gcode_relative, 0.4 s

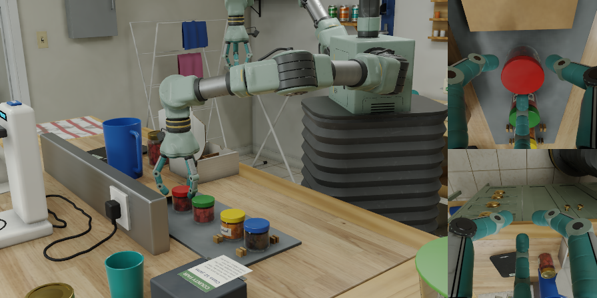R 391 -364 276, 0 0 -100, 0 100 0, 28, tips 0 -22 146, 19 11 146, -19 11 146. L 596 343 65, 0 0 -100, -47 -88 0, 64, tips 0 40 147, 35 -20 147, -35 -20 147. Base. Camera 555 1543 508, -5 -96 -28, -100 6 -3

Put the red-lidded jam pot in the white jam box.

T1 G91 G1 X0.0 Y0.0 Z0.0 A0.0 B0.0 C0.0 S28.4
T2 G91 G1 X0.0 Y0.0 Z0.0 A0.0 B0.0 C0.0 S48.2
T2 M100 (thumb) 0.0 -2.8 -0.8
T2 M100 (index) -3.1 2.2 -0.8
T2 M100 (middle) 3.9 1.7 -1.8
